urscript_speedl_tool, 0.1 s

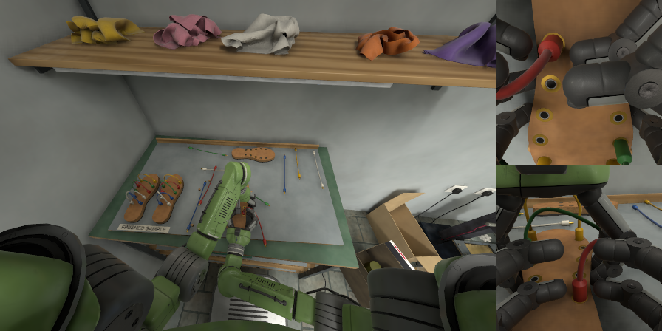R -18 666 293, 16 3 99, 99 0 -16, 21, tips 19 -18 131, 18 18 130, -18 19 131, -18 -19 131. L -36 702 329, 0 100 3, -100 0 3, 61, tips 19 40 143, 18 -37 136, -18 -45 145, -18 49 147. Base. Camera 729, 0 78 62, 100 0 0

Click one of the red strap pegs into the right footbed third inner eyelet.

speedl(in_tool([0.000, 0.000, 0.000, 0.00, 0.00, 0.00]), a=5) # right
rq_move(223) # right
set_thumb([0.000, 0.059, -0.006]) # right
set_index([0.000, -0.042, 0.009]) # right
set_middle([0.000, -0.051, -0.001]) # right
set_ring([0.000, 0.061, -0.001]) # right
speedl(in_tool([0.000, 0.000, 0.000, 0.00, 0.00, 0.00]), a=5) # left
rq_move(163) # left
set_thumb([0.000, 0.000, 0.000]) # left
set_index([0.000, 0.000, 0.000]) # left
set_middle([0.000, 0.000, 0.000]) # left
set_ring([0.000, 0.000, 0.000]) # left
set_base([0.000, 0.000, 0.00])
